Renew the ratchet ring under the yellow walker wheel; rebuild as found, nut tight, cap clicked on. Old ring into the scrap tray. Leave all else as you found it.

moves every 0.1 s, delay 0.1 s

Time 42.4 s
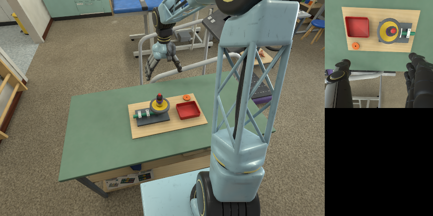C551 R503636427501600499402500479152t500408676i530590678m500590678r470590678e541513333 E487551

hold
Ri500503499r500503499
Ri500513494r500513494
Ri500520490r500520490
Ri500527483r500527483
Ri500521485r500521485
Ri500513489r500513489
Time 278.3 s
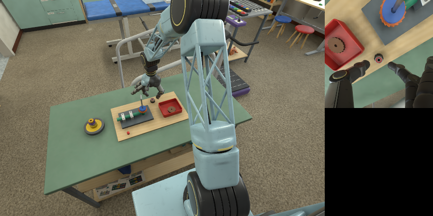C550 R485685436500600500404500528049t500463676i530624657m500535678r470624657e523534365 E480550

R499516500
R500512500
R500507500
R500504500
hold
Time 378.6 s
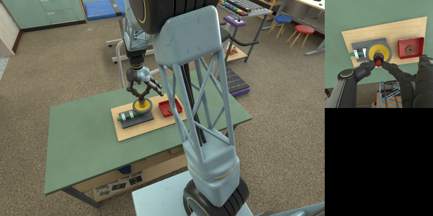C550 R472652408500600500599500516016t500478676i530612667m500517679r470611667e504511323 E480550

R501486500t500491500i500506495m500510500r500509494
R501476500t500489499i500511491m500511499r500510492
R501466498t500489499i500510492m500511499r500508494
R503462493t500488500m500511500
R507463487t500488500m500512500r500505496
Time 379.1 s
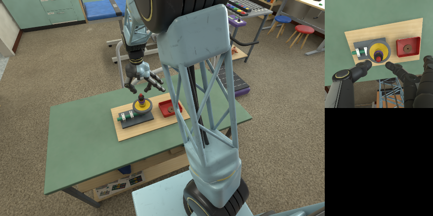C550 R472644407500600500599500515040t500467676i530621660m500530678r470620661e507509318 E480550

R511468481t500488500i500502499m500512500r500504496
R511477480t500488500m500512500
R509486482t500488500m500512500
R505494489t500488500m500511500
R502498495t500488500i500501499m500511500
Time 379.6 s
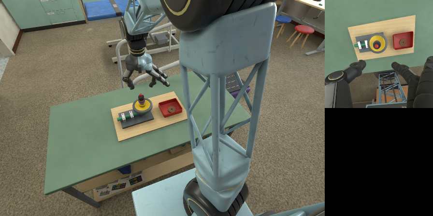C550 R477629399500600501599500516075t500450676i530624658m500548678r470624657e516503306 E480550

R501500499t500487500m500511500
Rt500487500m500512500
R501499500t500488500m500512500
Rt500488500i500502498m500511500
Rt500488500m500511500
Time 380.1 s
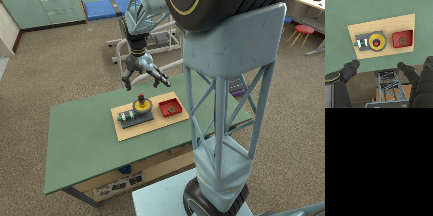C550 R477629398500600500599500516111t500432676i530623658m500566678r470625657e517503305 E480550

Rt500486500m500511500
Rt500488500m500511500
Rt500488499m500511499
Rt500491500m500510500
Rt500494500
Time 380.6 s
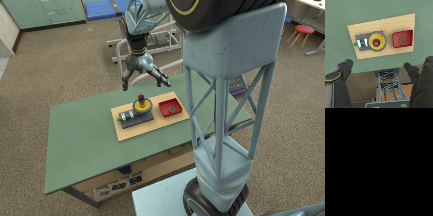C550 R477629398500600500599500516147t500414676i530623659m500584678r470625657e517503305 E480550

Rt500497500m500503500
hold
hold
hold
hold
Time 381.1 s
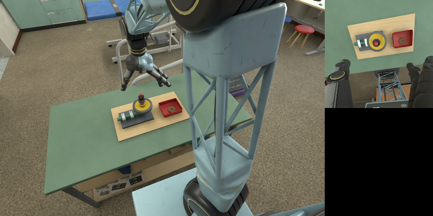C550 R477629398500600500599500516152t500407676i530623659m500591678r470625657e517503305 E480550

hold
hold
hold
hold
hold
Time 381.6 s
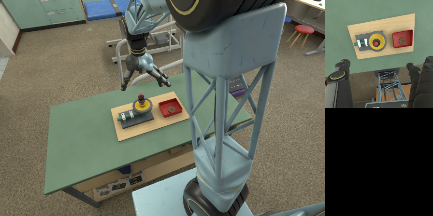C550 R477629397500600500599500516152t500407676i530623659m500591678r470625657e517503305 E480550

done
